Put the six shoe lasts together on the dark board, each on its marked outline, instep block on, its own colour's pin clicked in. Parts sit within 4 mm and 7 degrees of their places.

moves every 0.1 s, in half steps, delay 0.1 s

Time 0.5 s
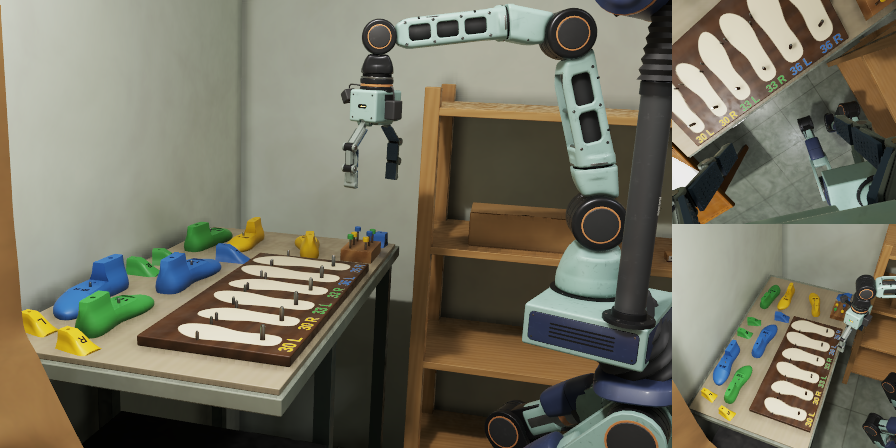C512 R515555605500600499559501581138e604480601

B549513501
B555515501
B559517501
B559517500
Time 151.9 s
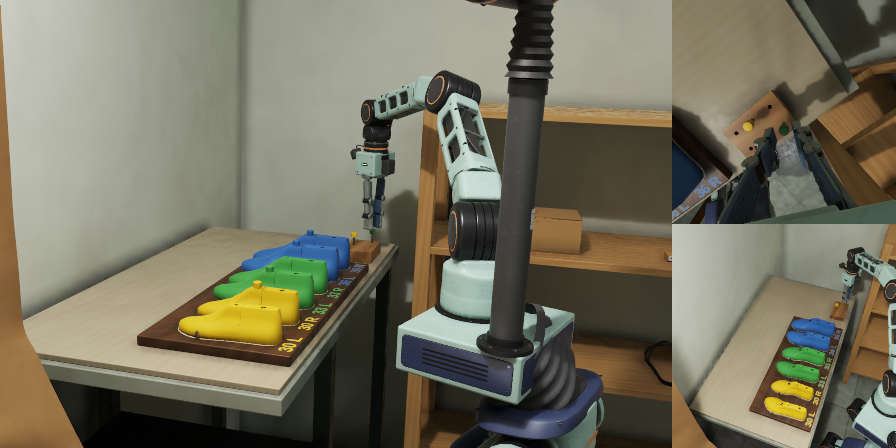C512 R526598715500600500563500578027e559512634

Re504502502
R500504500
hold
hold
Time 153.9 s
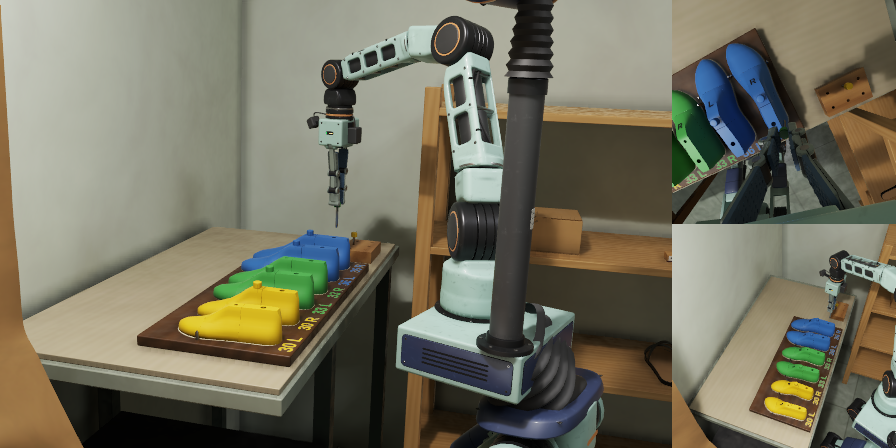C512 R500574667500600501545499589014e556486603

R441502391498488500500
R441502393498488500500
R442500395498488500500
R444500395498488500500
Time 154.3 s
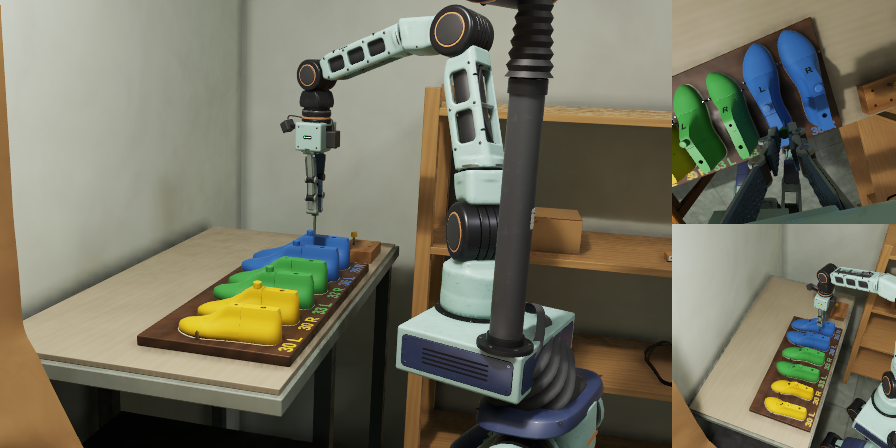C512 R487574643500600501536499593014e553482591

R448500403498488502500e494494475
R456500420500490502500e495496486
R470500445
R481500466498496500500
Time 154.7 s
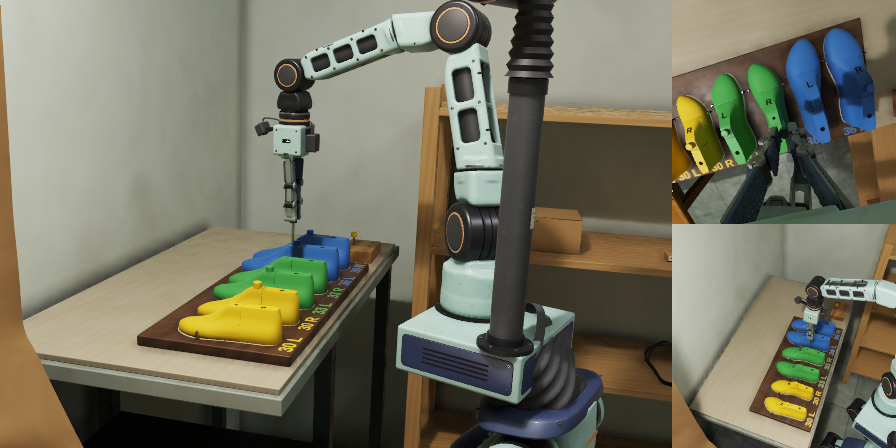C512 R476574624500600501529499596014e552480585

R491500487
hold
R500500500
hold
R500502500
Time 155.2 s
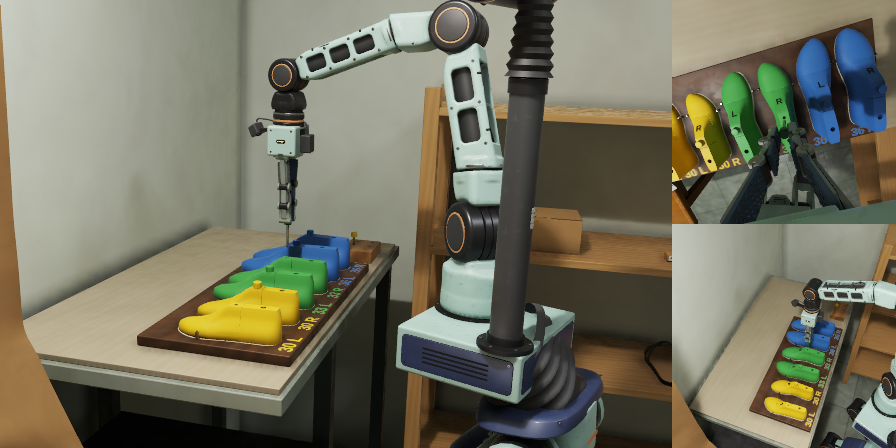C512 R475574621500600500528500596014e551480585

R502512500500500502500
R502522500500500504500
R500524500
R500522500
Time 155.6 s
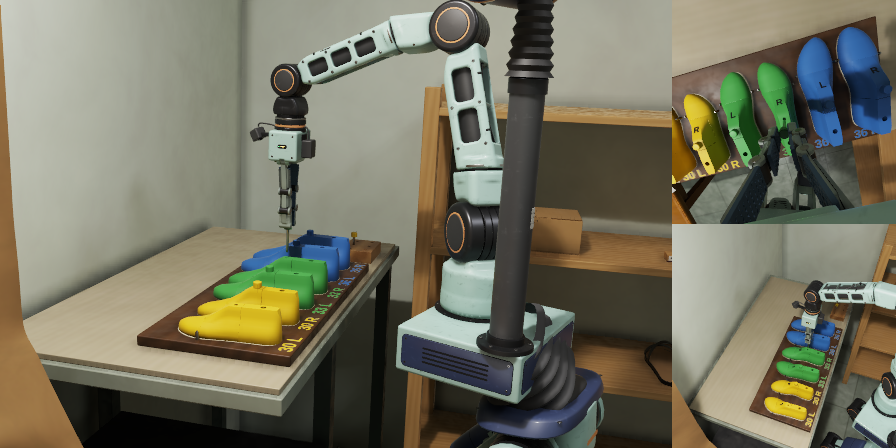C512 R475577621499600500528501596014e551480584

R500518500
R500516500
hold
hold
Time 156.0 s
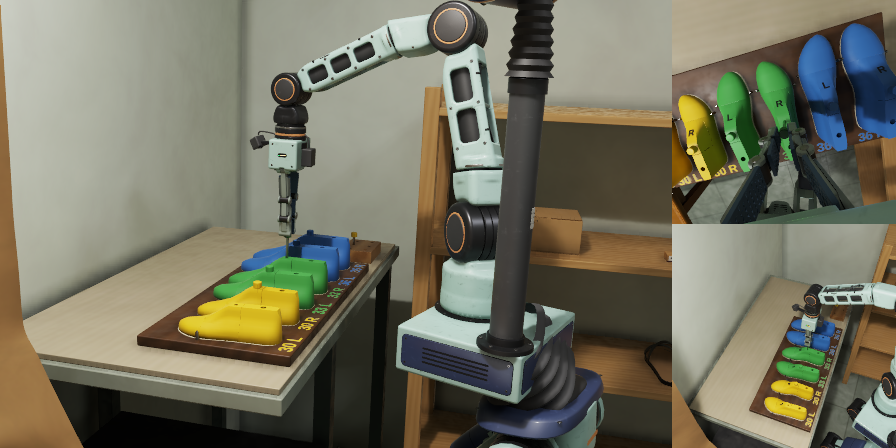C512 R475581621499600500528501596014e551481586

hold
hold
R500514502
R500528502
R500532500
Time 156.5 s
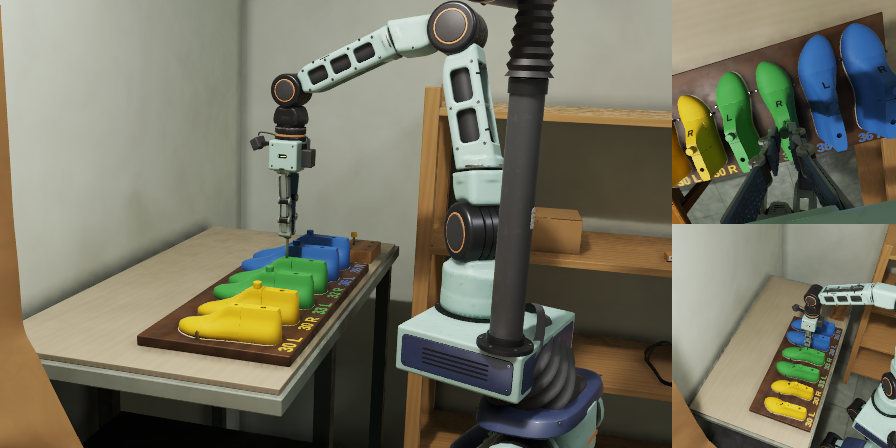C512 R475582621499600500528501596014e550481586

R500528498
R500530500
R500528500
R500536500
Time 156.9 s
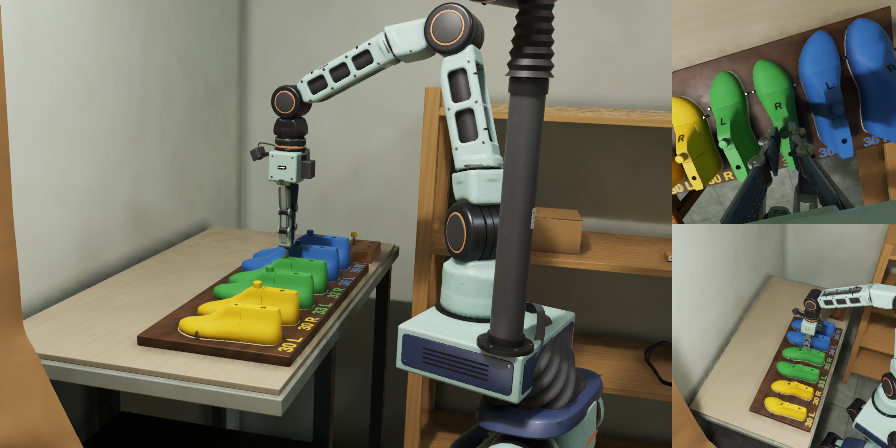C512 R475587621498600500528500596014e549481588

R500534498
R500532498
R500528498
R500522498
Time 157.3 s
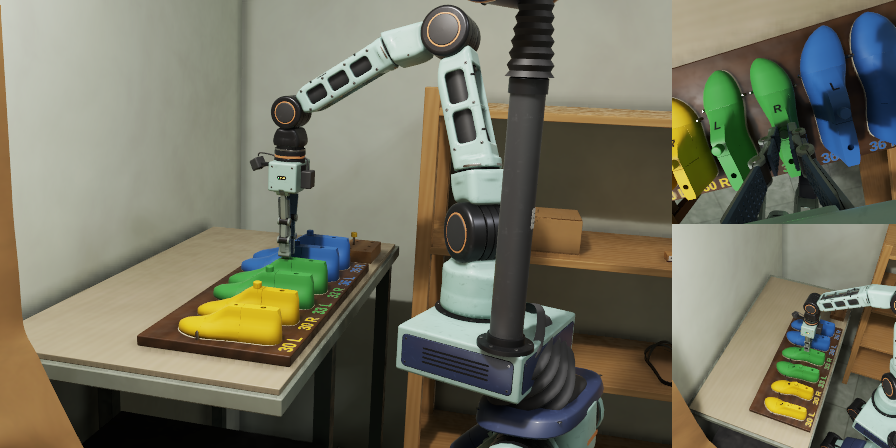C512 R475592621498600501528500596014e548482591

hold
hold
R500508498
R500500498
R500496498
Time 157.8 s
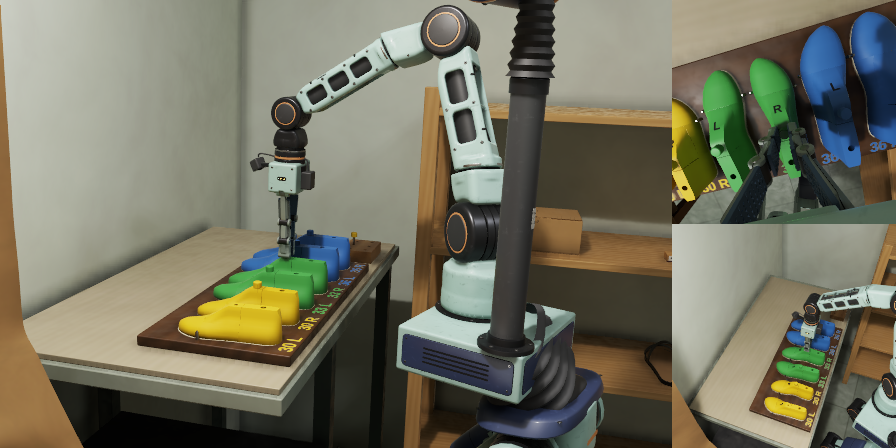C512 R475592621498600500528500596014e548482591

hold
hold
hold
R500498500500500500513
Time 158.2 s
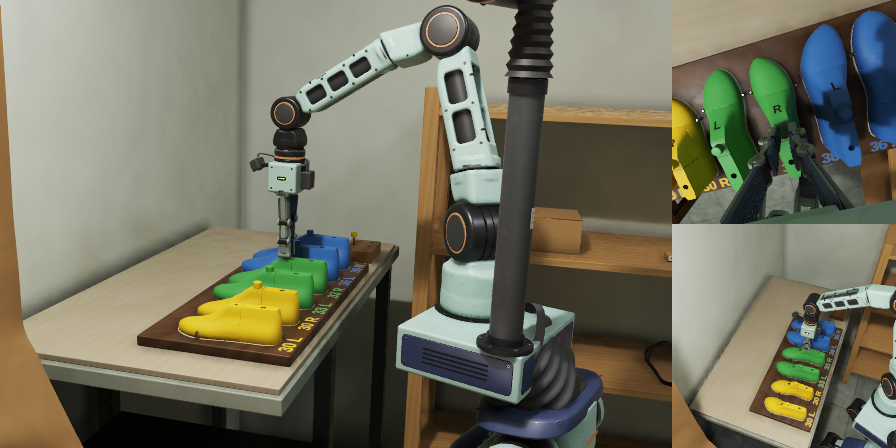C512 R475592621499600500528500596014e548482590

R500500500
hold
R502498500
R502494500
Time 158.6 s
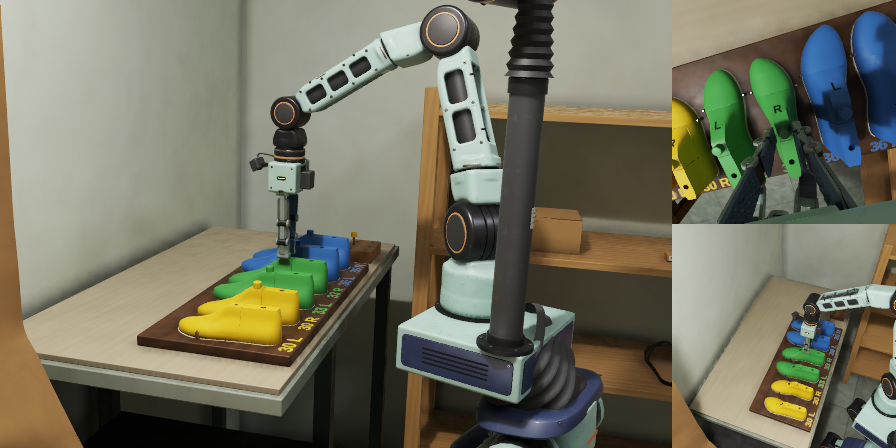C512 R475592621499600500528500596027e548482590

R500488500
R502474502
R507462513
R522460546
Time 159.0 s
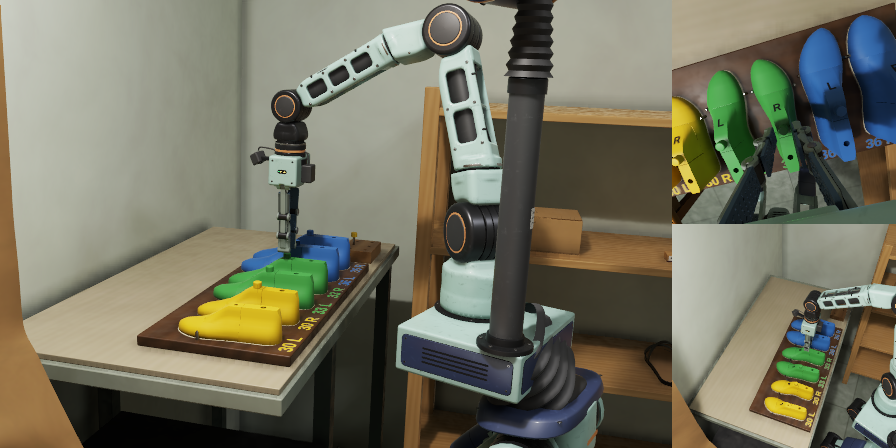C512 R475588621498600500528500596027e549482589

R537466585
R545484606
R549504610e514518553
R551514615500500498500
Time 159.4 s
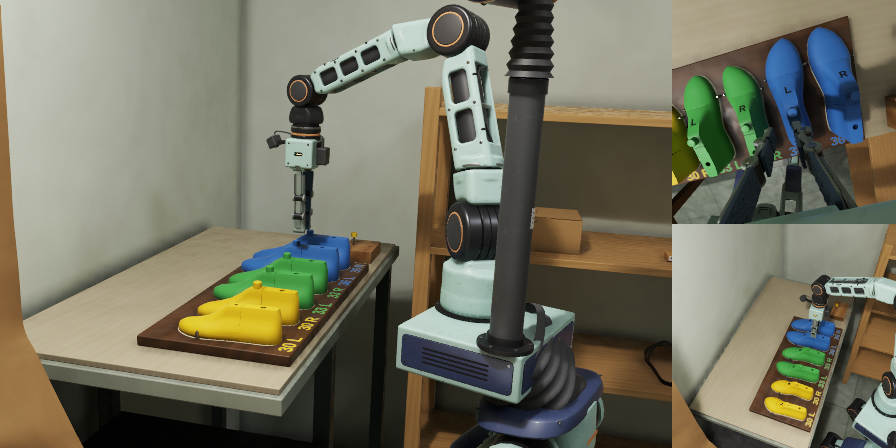C512 R483582640498600500528501596027e552482591

R553518617
R549518612
R551518615
R549518614
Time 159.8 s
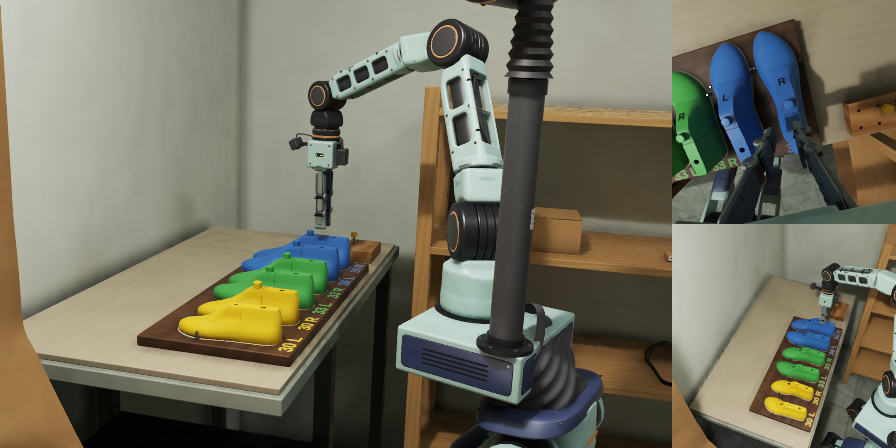C512 R495586665499600499528501596027e554488605

R549518616502500498500
R549518612
R549518610e511552565
R546516602
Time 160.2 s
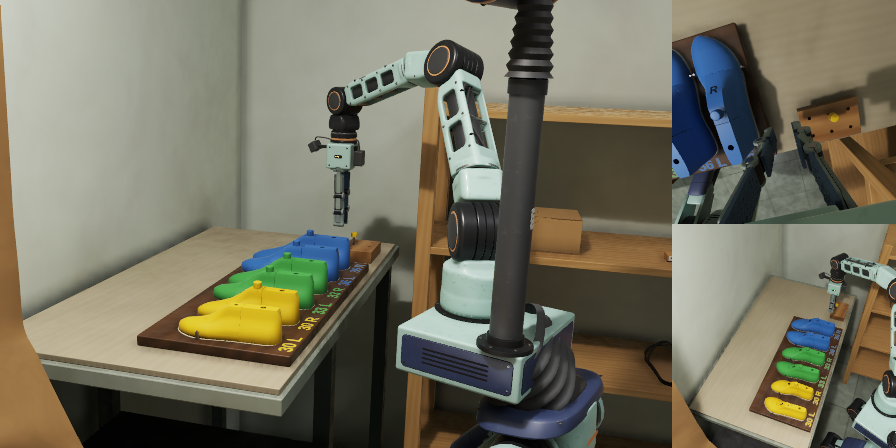C512 R506590690500600499527501596027e556497619

R537514585
R523510558
R515506537
R507502517
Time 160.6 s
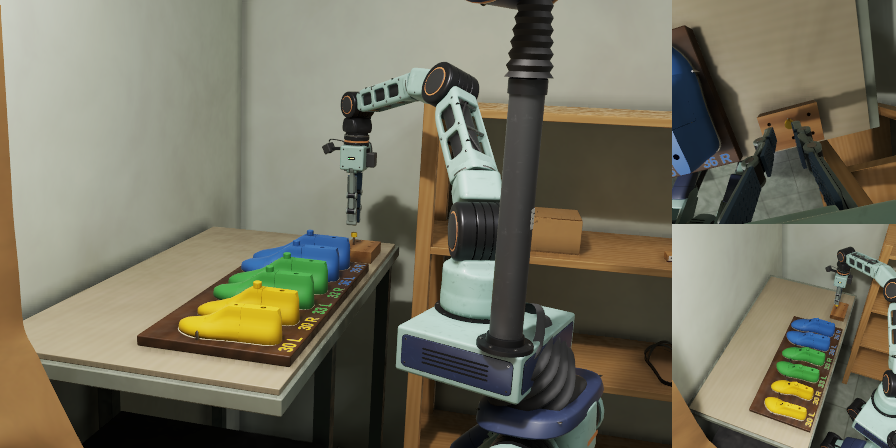C512 R513593707500600499527501596027e557508631

hold
hold
hold
R500516500
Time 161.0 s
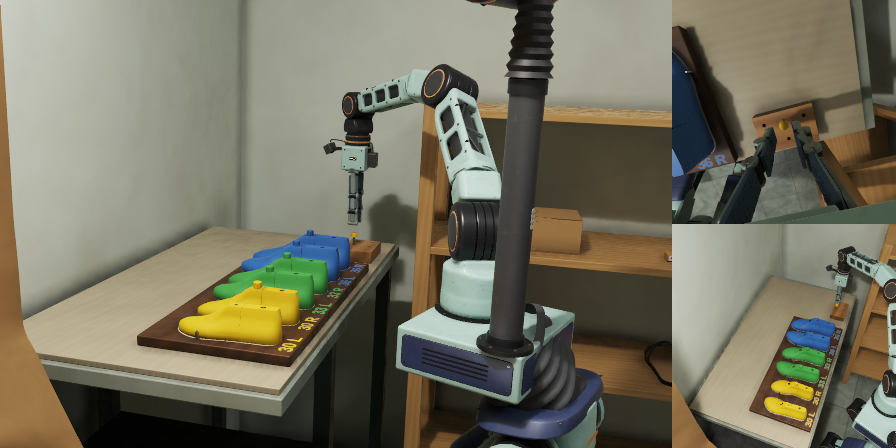C512 R514593708500600500527500596027e557509632

R498534500
R500538498
R500528498500500500473
R500516500
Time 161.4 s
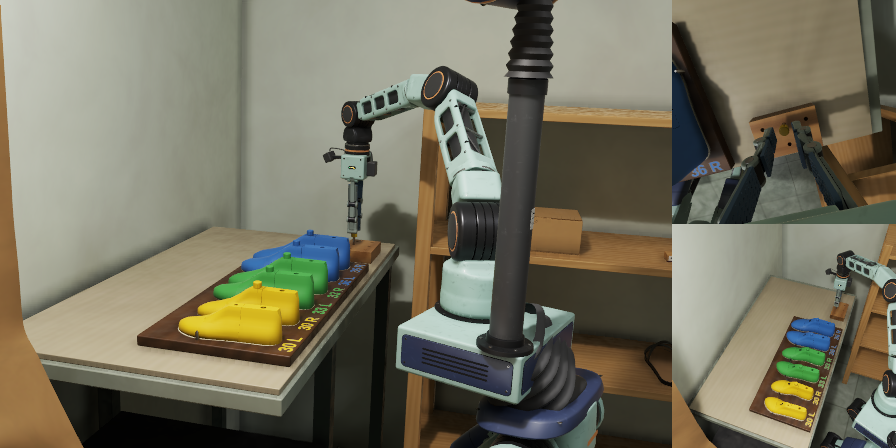C512 R514599708500600500527500596027e557510633

hold
hold
R500500500
hold
